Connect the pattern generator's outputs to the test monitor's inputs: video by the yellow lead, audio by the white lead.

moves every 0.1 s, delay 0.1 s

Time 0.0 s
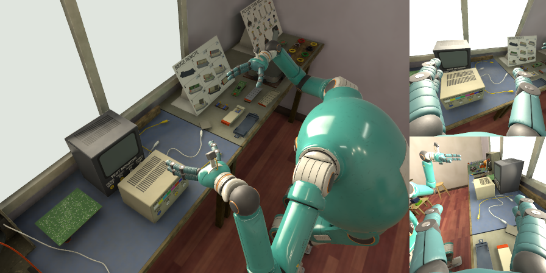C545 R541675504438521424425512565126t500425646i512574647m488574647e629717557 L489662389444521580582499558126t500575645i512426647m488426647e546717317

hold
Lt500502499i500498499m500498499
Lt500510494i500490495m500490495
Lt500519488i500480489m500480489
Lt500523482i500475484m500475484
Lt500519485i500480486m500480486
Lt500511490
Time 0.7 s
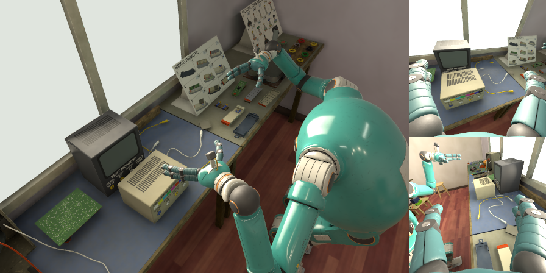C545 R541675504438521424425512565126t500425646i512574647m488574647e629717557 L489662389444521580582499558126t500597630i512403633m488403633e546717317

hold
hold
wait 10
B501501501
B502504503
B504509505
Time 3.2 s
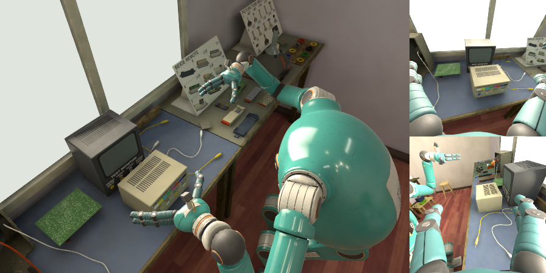C545 R507675473448521417417512555126t500425646i512574647m488574647e588717536 L470662351434521572574499568126t500602626i512398629m488398629e536717287

B516538524
B516538523
B515537523
B514535522
B514534521
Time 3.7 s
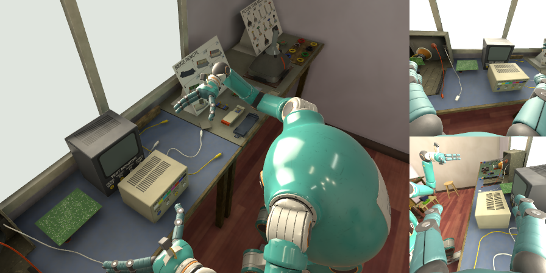C545 R486675447456522413413512547126t500425646i512574647m488574647e561717518 L460662323428521566567499574126t500602626i512398629m488398629e531717266

B514532519
B513529518
B511526516
B509522514
B507519512
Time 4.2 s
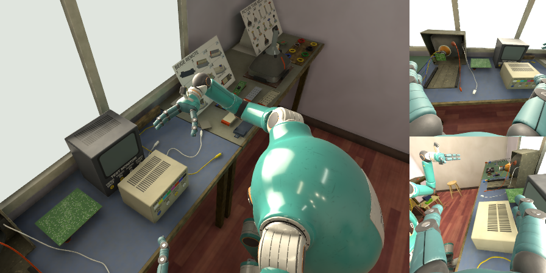C545 R472675428462522410410512542126t500425646i512574647m488574647e541717503 L453662302424521561562499578126t500602626i512398629m488398629e528717250

B506515510
B505511507
B503506504
hold
hold
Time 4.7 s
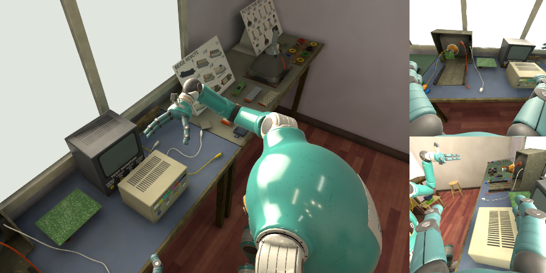C545 R467675421464522409409512539126t500425646i512574647m488574647e535717498 L452662295422521559560499580126t500602626i512398629m488398629e528717244

hold
hold
hold
hold
R501501506501501500500t500501500i500499500m500499500 L499501506500501500500
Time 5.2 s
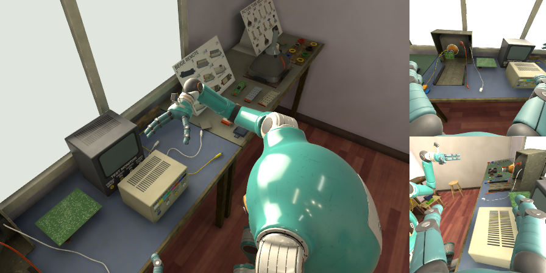C545 R467675421464521409409512539126t500425646i512574647m488574647e535717498 L452662295422521559560499580126t500602626i512398629m488398629e528717244

R502503514502502500500t500510500i500490500m500490500 L498503514499502499500
R503506527505503500500t500512500i500488500m500488500 L497507525498505497500
R503509537508506500500t500511500i500489500m500489500 L495509535497509496500
R501512541511509500500t500508499i500490499m500490499 L494511541495512495500
R499514542514510500500t500507500i500489500m500489500 L493513543493514494500
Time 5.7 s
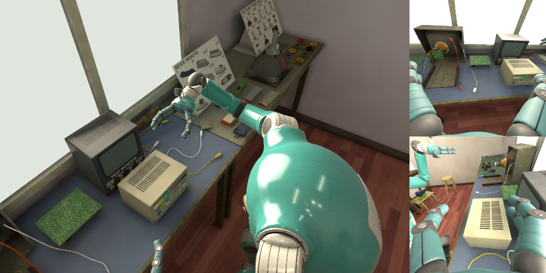C545 R468679436455532416413507549104t500438646i512560647m488560647e545714503 L450666310432528567570499571126t500602626i512398629m488398629e523711243

R497514540515510499500t500506500i500489500m500489500 L493513540493516494500
R496514536515511498500t500506500i500488500m500488500 L494513537493516494500
R495513533515512497500t500507500i500489497m500489497 L494512534492516495500
R495513531515512497500t500508499i500489492m500489492 L495511533492516496500
R494513529515511496500t500508499i500488486m500488486 L495511532492516496500
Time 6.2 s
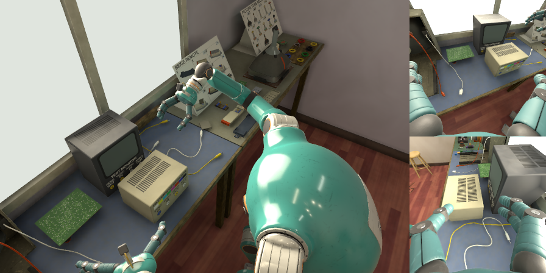C545 R465688457442554439425493566076t500448646i512542644m488542644e554704509 L447674331458545579588500547126t500602626i512398629m488398629e510696242

R494513528515511495500t500508497i500488486m500488486 L495512531491515496500
R494512526513511495500t500509494i500489491m500489491 L495511528492514497500
R494512524512510496500t500509491i500489496m500489496e504485504 L496510525492514498500
R494512521512509496500t500513487i500490499m500490499e501487503 L496509523492513498500
R494511520511509495500t500511490i500490500m500490500 L495509521493512498500
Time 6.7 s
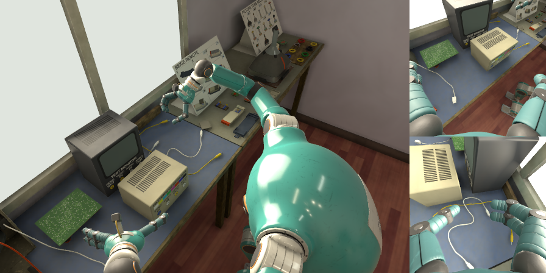C545 R462695471438571467438481576044t500463636i512525631m488525631e557695512 L445679346482559578598501522126t500602626i512398629m488398629e497676247

R493511520510509494500t500509493i500495500m500495500 L495510521493512499500
R492512521511509494500t500506497i500496500m500496500 L496511525492513499500
R491514523512510493500t500505499 L495511529491515500500
R490516525512511492500t500505500i500498500m500498500 L495512531491516501500
R490516527512511491500t500507501 L496513530490515501500
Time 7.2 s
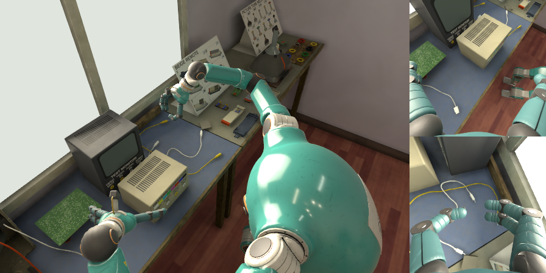C545 R457703484444583494449472582027t500474629i512518631m488518631e554684513 L442686360502571570600501495126t500602626i512398629m488398629e476680264

R490517527512511491500t500506500 L496513530490515502500
R489519527512511491500t500505500 L495514531491516502500
R488523529511511490500t500501499i500498499m500498499 L495515532491516503500
R487524530510511489500t500501500i500499500m500499500 L495516532491515504500
R487525529509510490500t500501500i500500499m500500499 L495518533491515504500
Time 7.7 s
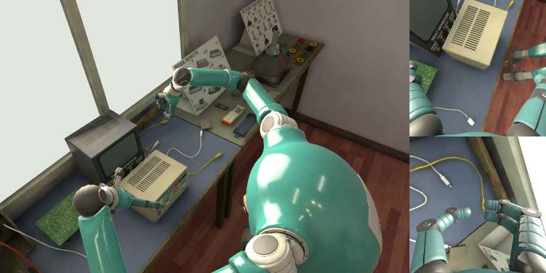C545 R452714501462590523461463584019t500480629i512517630m488517630e541684510 L440694377518583553594502466126t500602626i512398629m488398629e462682288

R488525526508508492500i500501500m500501500 L495520534492515504500
R491521520506506494500 L495521534493514504500
R494514513503503497500 L496522532494512504500
R497507506501501499500 L497518523496508504500
L498513514498504503500
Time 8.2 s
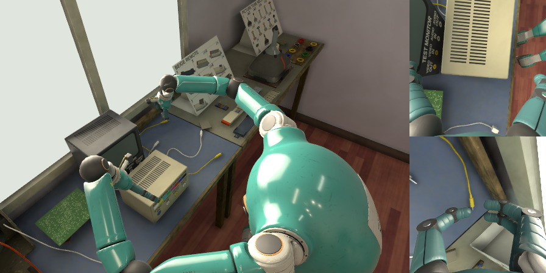C545 R447723511474591533465459584019t500481629i512517630m488517630e534688507 L438705393523590537583502444126t500602626i512398629m488398629e457682310

L499507506499501501500
hold
hold
R499503501499500499500 L503504502
R498507503498500496500 L506510505
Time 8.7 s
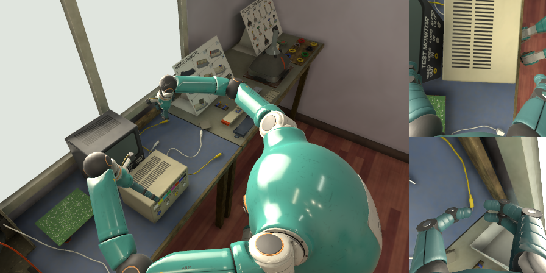C545 R447724511474591533464459584019t500481629i512517630m488517630e533688507 L438708395522591536583502444126t500602626i512398629m488398629e457682312

R498511503496500493500 L508517508
R498512503494500491500 L509520509
R498511504493501490500 L508517508
R497511503494501490500 L505513506
R498512502494500490500 L503511504
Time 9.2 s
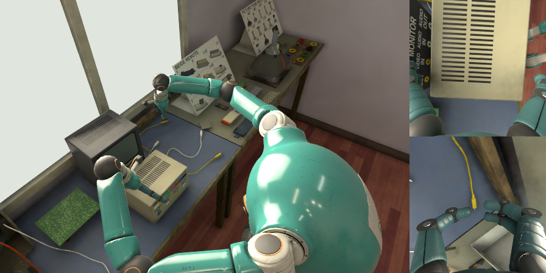C545 R446730513490597524460474588019t500481629i512518630m488518630e525690503 L442717399522591536583502444126t500602626i512398629m488398629e457688313

R498512502494500491500 L502509504
R498513502494500491500 L502505502
R498514502494500491500 Lt500496504i500505503m500505503
R499513501496500493500 Lt500488510i500513508m500501500
R500511501498500496500 Lt500488510i500513508
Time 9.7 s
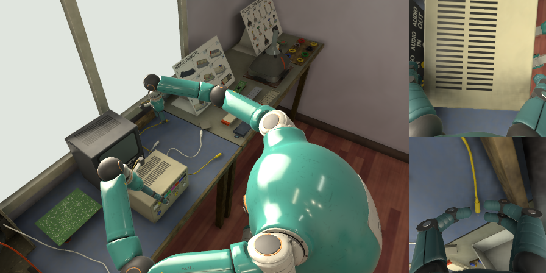C545 R446737514506599513457491590019t500481629i512518630m488518630e515691496 L443719400522591536583502444126t500598629i512403632m488400630e457689313

R500506500 Lt500487510i500512508m500498498
R500502500 Lt500499501i500499500m500501501
R500501500500500500500 Lt500496502i500501500m500504503
Li500502501m500505504
hold
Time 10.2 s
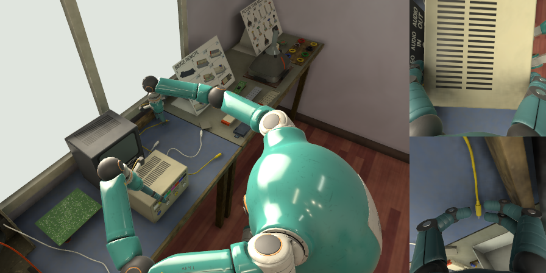C545 R446739514507599512457492590019t500481629i512518630m488518630e515691496 L443719400522591536583502444126t500594632i512408635m488401631e457689313

Li500502501
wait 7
L500503500
L500504500
L500505500
hold
hold
hold
hold
L501505498
L503505495
L505505489500501499500
L508504482t500498502i500504503m500507505
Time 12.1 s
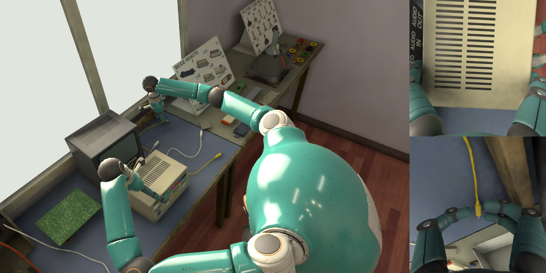C545 R446739514507599512457492590019t500481629i512518630m488518630e515691496 L443719399522591536582503443126t500593633i512405633m488399629e457689312

L511504475t500497503i500504503m500506505
L515505470499500499500t500498502m500506505
L517507466
L518510465
L516512473497498495500i500512508
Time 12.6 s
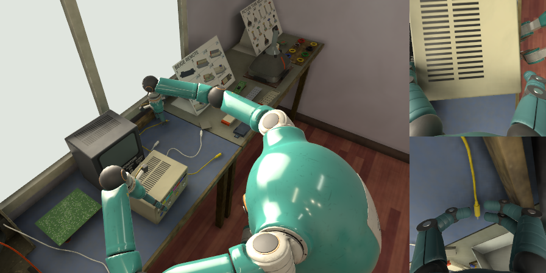C545 R446739514508599512457492590019t500481629i512518630m488518630e515691496 L446717389519591538580508441126t500590636i512396627m488393625e459690300

hold
hold
hold
hold
L513509494
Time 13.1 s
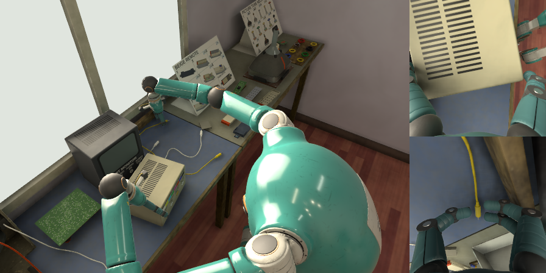C545 R445739514508599512457492590019t500481629i512518630m488518630e515691496 L446718386520590538582506443126t500590636i512395627m488394625e460690297

hold
hold
hold
hold
hold
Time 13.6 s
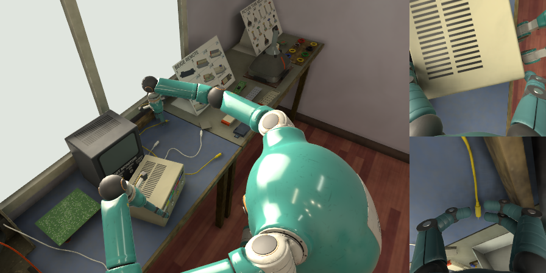C545 R445739514508599512457492590019t500481629i512518630m488518630e515691496 L447719385520590538583505444126t500590636i512396627m488395626e460690297

L501499500500500500500
hold
Lm500507505
hold
hold
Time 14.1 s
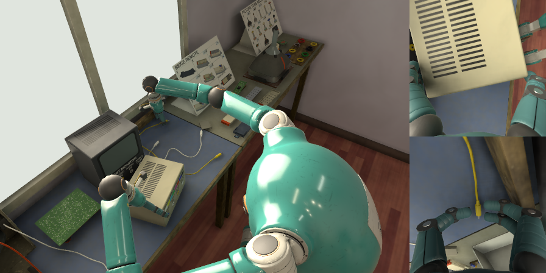C545 R446739514507599512457492590019t500481629i512518630m488518630e515691496 L446718385519590538584506445126t500590636i512401631m488401631e460690297

hold
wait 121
L503495500
L502489502t500497502i500500501m500499500
L499483506500496500500t500490508i500499500m500499500
L494480510500488500500t500490507m500499499
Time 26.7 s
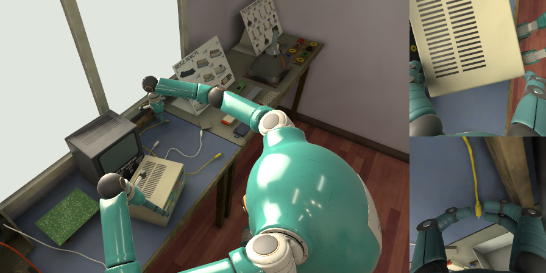C545 R446739514507599512457492590019t500481629i512518630m488518630e515691496 L446715386520590538584505445126t500589636i512403632m488402632e459688298

L491482513499479500500t500500499i500500499
L489487515499472499500t500497500i500504502m500503502
L491492515500468499500t500496502i500508505m500507505
L491494514500467500500t500493504i500508505m500508505
L491495514500467499500t500498502m500506503
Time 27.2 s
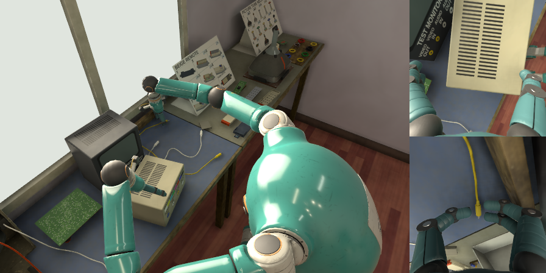C545 R446739514507599512457492590019t500481629i512518630m488518630e515691496 L441708393501591542599503490126t500582641i512406634m488405634e458683302

L492496515500467499500t500494504i500509506m500509505
L492498515500467499500t500500501i500512508m500510507
L491499514500466499500t500499501i500514509m500513508
L491500514501467499500t500498501i500512507m500512508
L490501516501467500500i500507503m500506503
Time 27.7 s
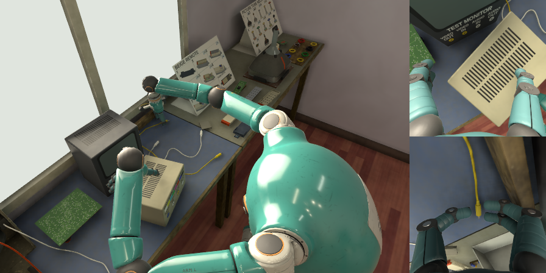C545 R446738514507599512457492590019t500481629i512518630m488518630e515691496 L435706401478591536587501550126t500579644i512420644m488419642e456679312

L489503517500467500500i500504502m500505503
L488505519500468500500
L486510520501473500500t500501499i500502501m500501500
L485517520501480500500t500492503i500509504m500508503
L488522514501489500500t500499500i500501500m500501500
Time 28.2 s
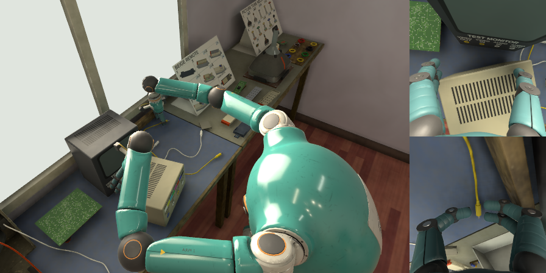C545 R446739514507599512457492590019t500481629i512518630m488518630e515691496 L428710410463591520547500588126t500576645i512426647m488425646e457678329

L493524506500497500500t500499501i500499500
L496521502i500496498
L498515502
L500509501t500501500
hold
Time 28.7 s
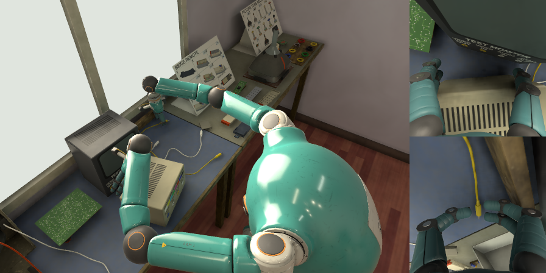C545 R446738514507599512457492590019t500481629i512518630m488518630e515691496 L425719414462591518541499591126t500575646i512427647m488426646e457683331

hold
hold
L504502499499502500500t500499500
L507502499499503500500
L512502499499505501500
L518502499499508501500
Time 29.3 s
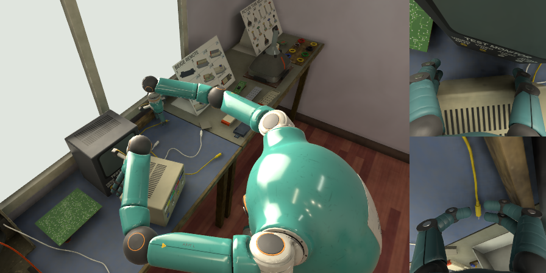C545 R445739514508599512457492590019t500481629i512518630m488518630e515691496 L425720414462591519542498591126t500574646i512426646m488426646e457683330

L526502499499512500500
L532504499499516500500t500502499
L537507499498518501500
L541512499496520502500t500504498
L501499500500500501500t500504498i500501500m500501500
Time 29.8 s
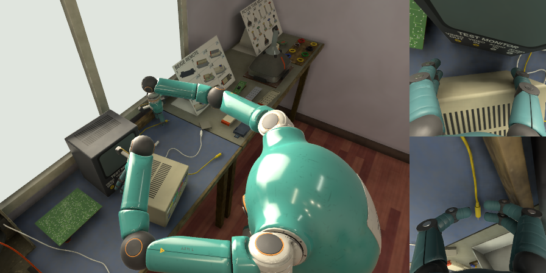C545 R445739514508599512457492590019t500481629i512518630m488518630e515691496 L430716414466591525547493588126t500572646i512426646m488426646e457683327

Lt500504498m500501501
hold
L506500498t500503499
L507499498499503502500
L506499499m500498499
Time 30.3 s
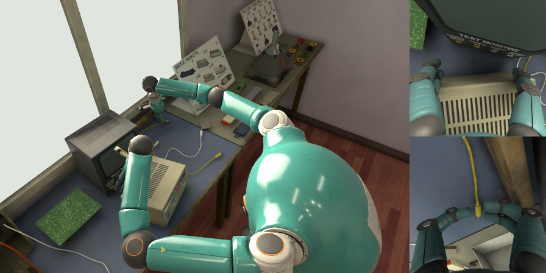C545 R446739514507599512457492590019t500481629i512518630m488518630e515691496 L429716414465590525545493589126t500575645i512427646m488429648e457683328

L504499500
L503499500
Lt500502499m500497499
L502498500t500497499i500505500m500502499
L501493500t500488500i500512500m500511499
L501487500t500487500i500512500m500511500
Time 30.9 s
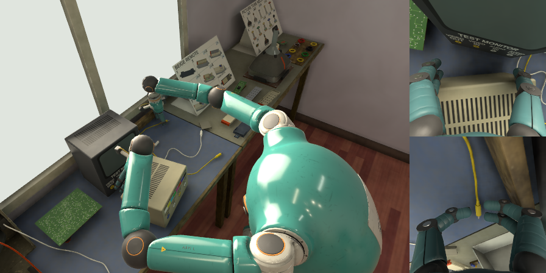C545 R446739514507599512457492590019t500481629i512518630m488518630e515691496 L429716414465590525547494588126t500573645i512430647m488428647e457682328

L504480503499504499500t500488501i500511500m500511500
L509477508497509498500t500492500i500505500m500511500
L515480513493517497500t500494500i500505500m500505500
L519486514490524495500t500495500i500505500m500504500
L521490515488528495500t500499500i500503500m500503500
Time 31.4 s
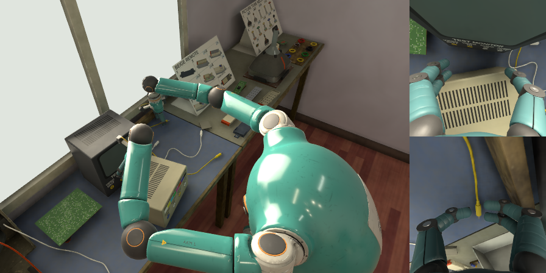C545 R446738514507599512457492590019t500481629i512518630m488518630e515691496 L434706419473593524562498578097t500558646i512443647m488444647e458674335

L520493514487530496500t500491502i500511501m500512501
L520495514486531498500t500499500i500502500m500502500
L519496514487530500500t500498500i500503500m500502500
L519497514487530501500i500497499m500496499
L520499513487530502500t500501499
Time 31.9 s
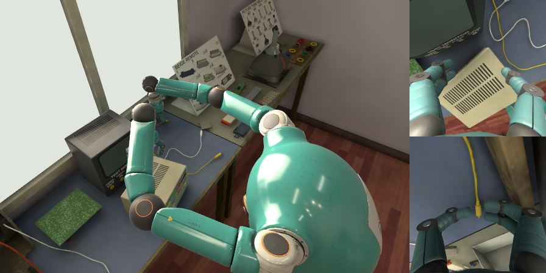C545 R446739514507599512457492590019t500481629i512518630m488518630e515691496 L446703426487599511594508532087t500554646i512449647m488449647e463666350

L522500513487530504500i500498500e515482527
L522502514488530506500e515482524
Re500501501 L524504515489530507500e516483521
L525510514489528507500e515491521
L527516513492523507500
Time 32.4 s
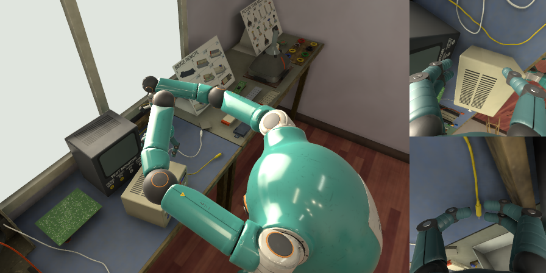C545 R446739514508599512457492590019t500481629i512518630m488518630e515691496 L458704433479598496595519473090t500554645i512447647m488447646e472658363

L526527511495516505500
L516533504498509502500
L504533498
L499533494
L498531494
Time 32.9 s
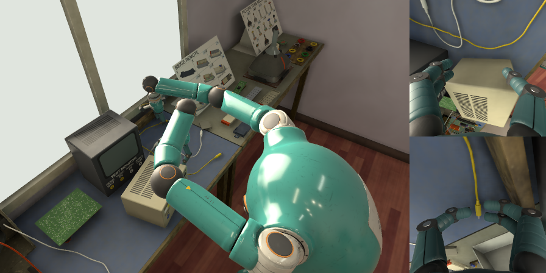C545 R446739514507599512457492590019t500481629i512518630m488518630e515691496 L466719436472596494586522453090t500554645i512447647m488447646e472666365

L498524495
L499516497
L500508498
L500503500
hold
